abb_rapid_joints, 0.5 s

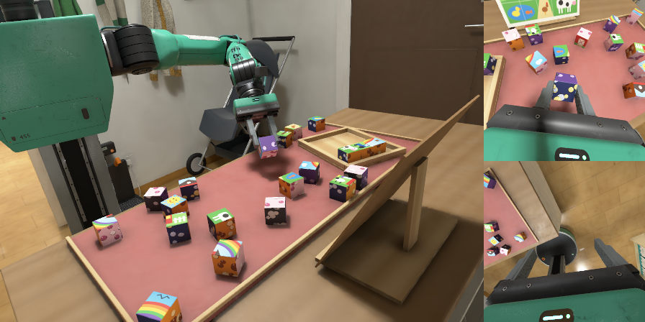R joints 115 45 -89 107 -67 102 -115, 514 -199 330, 0 0 -100, 0 -100 0, 110. L joints 109 116 -121 137 64 -41 13, 415 448 95, 70 -18 -69, -26 -96 -1, 39. Torso joints 588. Base. Camera 1077 73 385, -83 38 -41, 46 88 -11
T_ROB_R: MoveAbsJ [114.9,44.6,-89.1,106.6,-67.4,102.2,-115.4], vmax, fine, tool0;
T_ROB_R: g_MoveTo 110.0;
T_ROB_L: MoveAbsJ [109.1,116.1,-121.2,137.0,64.3,-40.9,13.0], vmax, fine, tool0;
T_ROB_L: g_MoveTo 39.1;
Set_torso [587.9];
Set_base [0.0,0.0,0.0];

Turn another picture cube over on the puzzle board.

T_ROB_R: MoveAbsJ [115.0,44.6,-89.1,106.7,-67.4,102.3,-115.3], vmax, fine, tool0;
T_ROB_L: MoveAbsJ [104.7,116.0,-128.4,134.9,54.6,-31.1,16.3], vmax, fine, tool0;
T_ROB_L: g_MoveTo 38.1;
